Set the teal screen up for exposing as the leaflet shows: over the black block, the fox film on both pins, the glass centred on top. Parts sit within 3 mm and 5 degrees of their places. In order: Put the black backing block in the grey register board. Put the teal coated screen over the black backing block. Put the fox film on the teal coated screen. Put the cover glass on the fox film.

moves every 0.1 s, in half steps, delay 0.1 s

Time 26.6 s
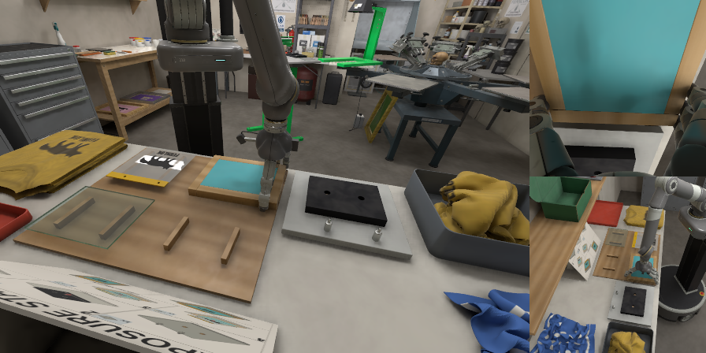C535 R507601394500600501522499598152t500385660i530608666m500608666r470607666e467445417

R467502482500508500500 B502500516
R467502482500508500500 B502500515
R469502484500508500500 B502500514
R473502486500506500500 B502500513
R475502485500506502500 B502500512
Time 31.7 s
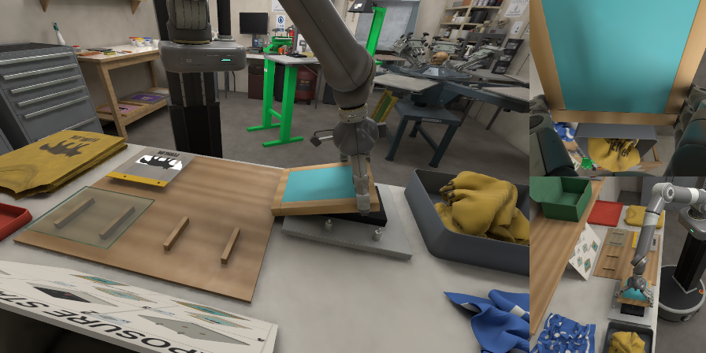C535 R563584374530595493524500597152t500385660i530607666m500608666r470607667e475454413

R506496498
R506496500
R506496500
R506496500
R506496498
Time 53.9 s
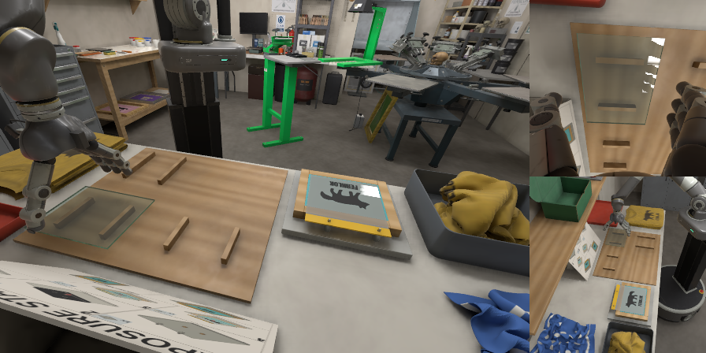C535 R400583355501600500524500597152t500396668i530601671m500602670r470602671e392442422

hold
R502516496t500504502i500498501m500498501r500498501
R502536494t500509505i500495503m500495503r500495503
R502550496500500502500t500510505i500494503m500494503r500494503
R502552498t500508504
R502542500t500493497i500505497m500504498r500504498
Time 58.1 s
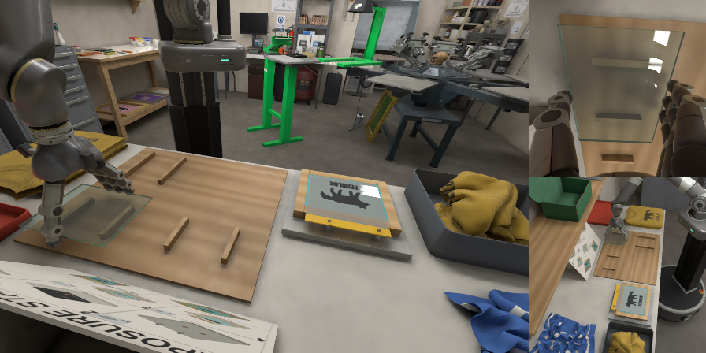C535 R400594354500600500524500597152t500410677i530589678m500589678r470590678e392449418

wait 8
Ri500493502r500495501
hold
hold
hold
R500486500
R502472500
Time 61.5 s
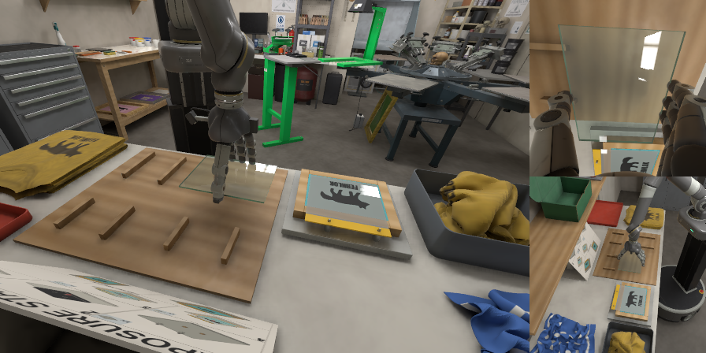C535 R483582377499600500524501597152t500411677i530590678m500590677r470591678e441432418

R599496506
R598496504
R600496500
R600498496
R598498492
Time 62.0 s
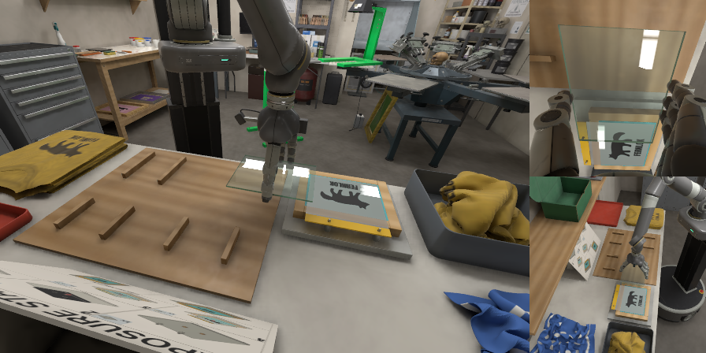C535 R511582379500600500525500597152t500411677i530590678m500590677r470591678e457438416

R598496490t500515505m500488504
R594496490
R590496491
R582496491
R572498492
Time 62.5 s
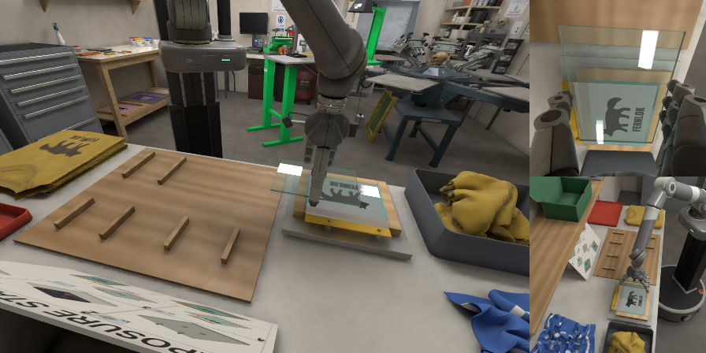C535 R538582376500600500525500597152t500411677i530590678m500590677r470591678e473449415

R562500494
R552500495
R540508496
R528516496
R514518497
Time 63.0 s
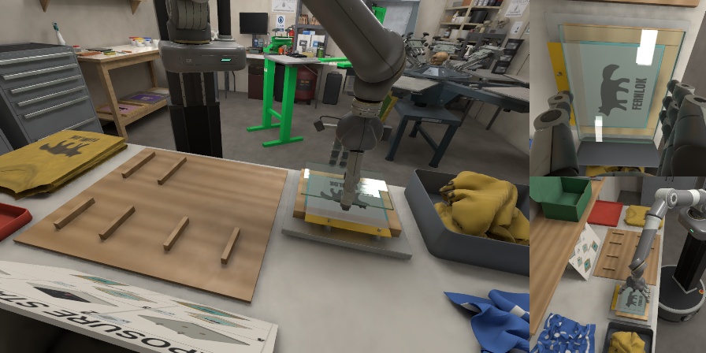C535 R554583374500600500524500597152t500411677i530590678m500590678r470591678e484459416

R504514500
hold
hold
R500496500
Rm500487505r500496502
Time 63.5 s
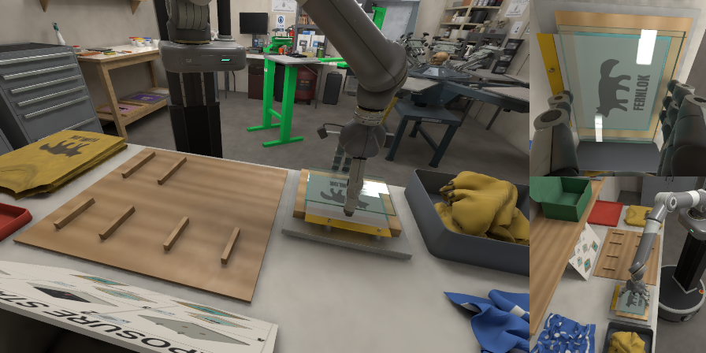C535 R556587374500600499524500597152t500410677i530590678m500589678r470591678e485462416

hold
R498500504
R496502504500502502500
R498504502
R500506502
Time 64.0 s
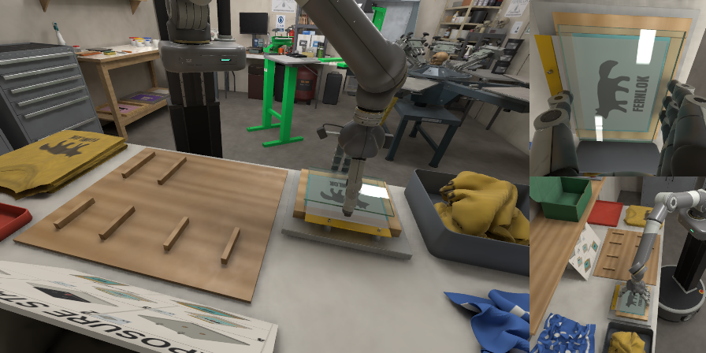C535 R556587374499600500525501597152t500410677i530590678m500590678r470591678e486462416

R498506502
R498504500
R500504500
R500504500
R500502500
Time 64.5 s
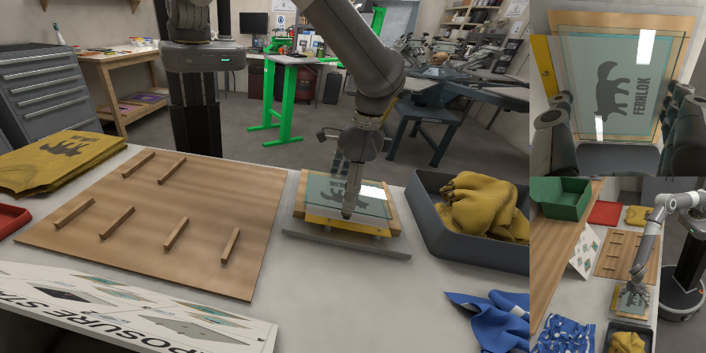C535 R556590374499600500525501597152t500410677i530590678m500590678r470591678e486464416

hold
hold
R500502500t500507503i500496502m500493503r500498501
Rt500499500i500499500m500499500r500499500
Rt500499500i500502500m500501500r500502499
Rt500498499i500503499m500503499r500503498
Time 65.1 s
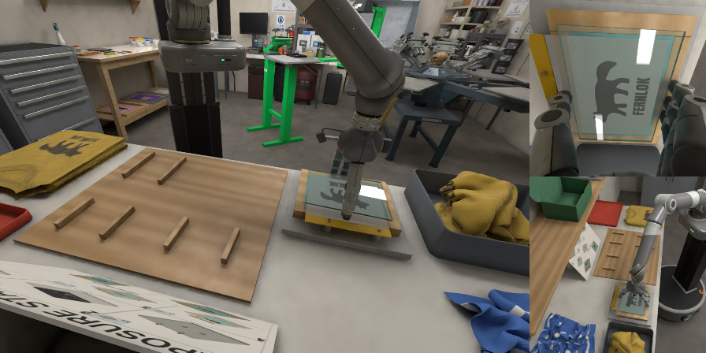C535 R556590374499600500525501597152t500409677i530590678m500589678r470591678e486464416

Rt500496498i500505498m500505498r500505498
Rt500490494i500508495m500509495r500508495
Rt500489493m500509494r500506496
Rt500490494m500506496
Rt500496497i500502499m500502499
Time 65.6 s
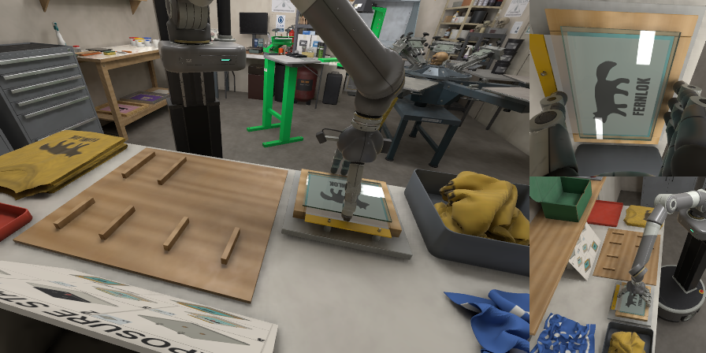C535 R556590374499600499525501597152t500401672i530598673m500599673r470598673e487464416

Rt500499500
hold
hold
hold
hold
R500496500t500493495i500507495m500507495r500507495
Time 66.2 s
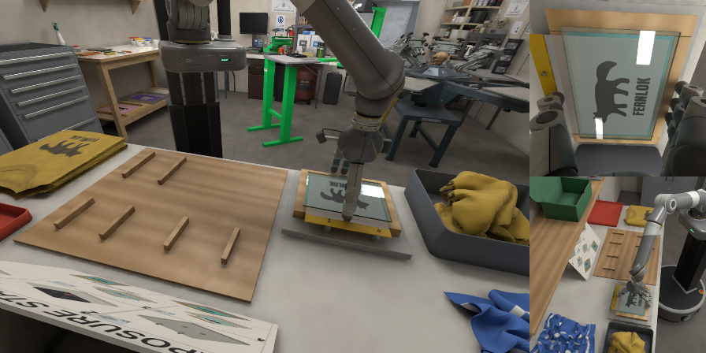C535 R556590374499600500525501597152t500398671i530600673m500600673r470599673e486464416

R500492500
R498486500t500493495i500506495m500506495
R498480500r500503498
R500474500
R500468502
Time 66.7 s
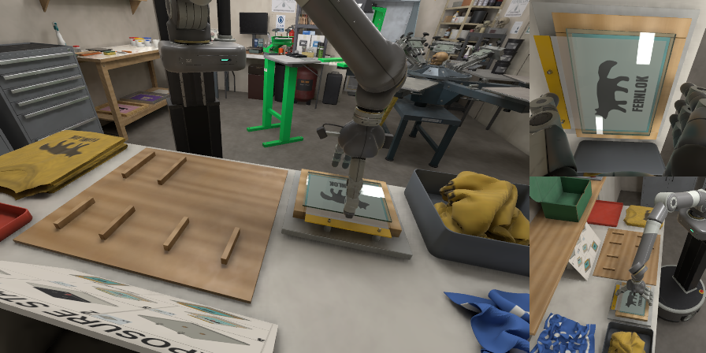C535 R556586374499600499525501597152t500391666i530606668m500606668r470606668e486462416

R500452508
R503440514
R506434526
R508438536
R510448537
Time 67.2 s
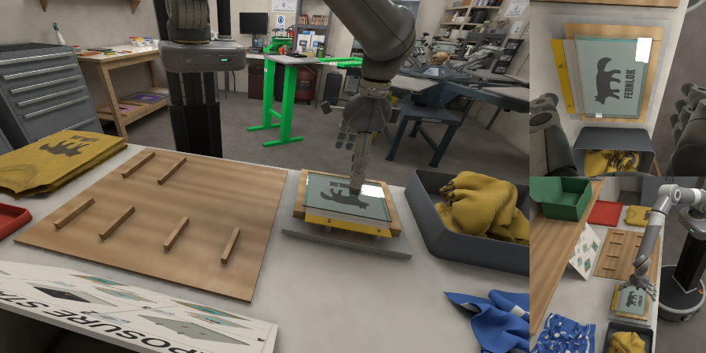C535 R557572379500600499525501597152t500391666i530607667m500607667r470606668e483452419

R508460536
R506472528
R505480520
R503490510
hold
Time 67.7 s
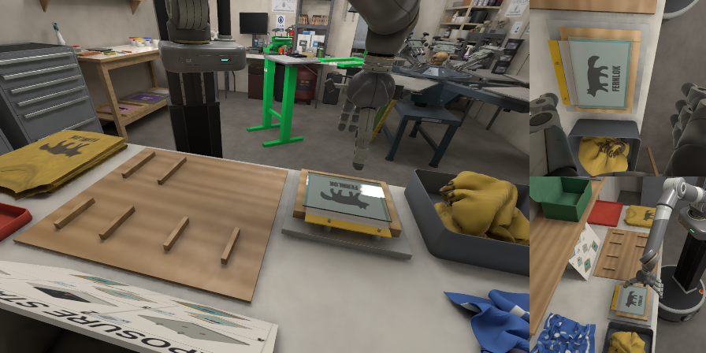C535 R559563386500600499525501597152t500391666i530607667m500607667r470606668e483443425

hold
R500500500
hold
hold
hold
R500500500
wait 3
R500498500
hold
hold
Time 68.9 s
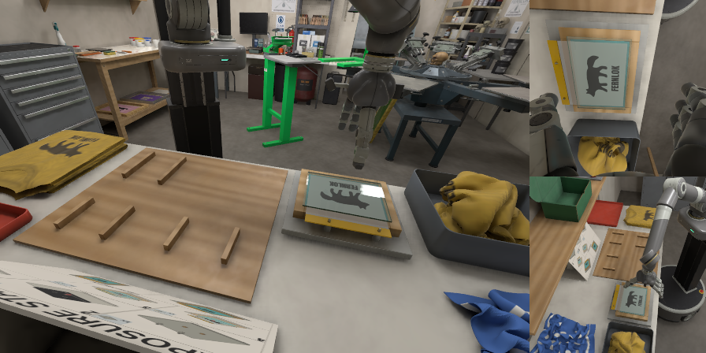C535 R559563387499600500525501597152t500391666i530607667m500607667r470606668e483443425

R500500500
hold
hold
hold
hold
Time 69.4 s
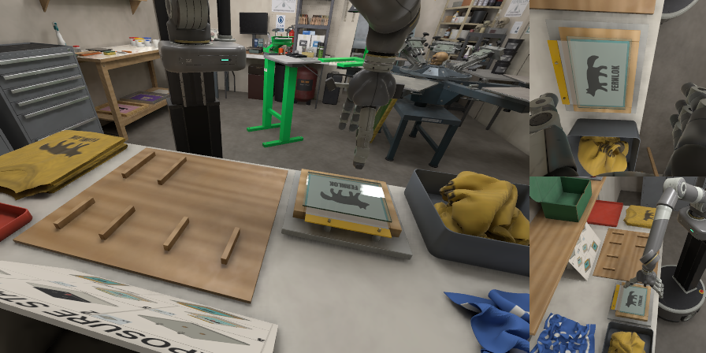C535 R559563387499600500525501597152t500391666i530607667m500607667r470606668e483443425

hold
hold
hold
hold
hold
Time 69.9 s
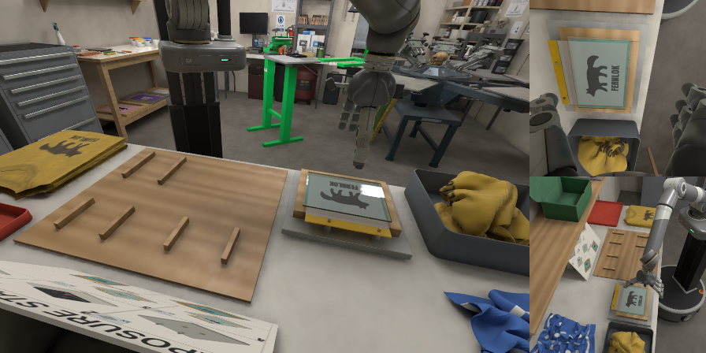C535 R559563387499600500525501597152t500391666i530607667m500607667r470606668e483443425

done
